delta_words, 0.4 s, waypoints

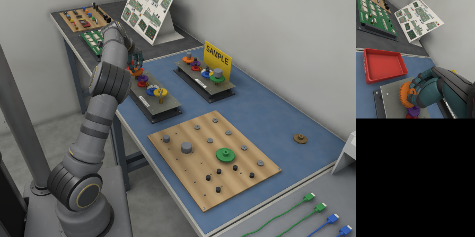R -160 588 1013, 0 100 0, 51 0 86, 11, tips 11 27 104, 20 49 105, 5 52 105. Base. Camera 669, 1 64 77, 100 -1 0

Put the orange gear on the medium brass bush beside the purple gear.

R down 10 open 1t500499500i500501500m500501500 B500500500
